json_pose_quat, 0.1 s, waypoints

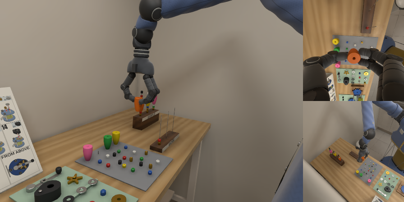R 705 69 210, 0 0 -100, -88 -48 0, 26, tips 0 -26 158, 15 22 160, -15 22 160. Base. Camera 44 453 393, 81 -55 -22, -54 -84 7
{"arm": {"position": [0.705, 0.069, 0.210], "rotation": [0.002, -0.860, 0.510, 0.000], "gripper": 0.026, "thumb": [0.000, -0.026, 0.158], "index": [0.015, 0.022, 0.160], "middle": [-0.015, 0.022, 0.160]}, "base": [0.000, 0.000, 0.000]}

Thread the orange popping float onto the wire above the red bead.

{"arm": {"position": [0.694, 0.019, 0.226], "rotation": [-0.001, -0.861, 0.509, 0.000], "gripper": 0.024, "thumb": [0.000, -0.025, 0.158], "index": [0.015, 0.021, 0.159], "middle": [-0.015, 0.021, 0.159]}}
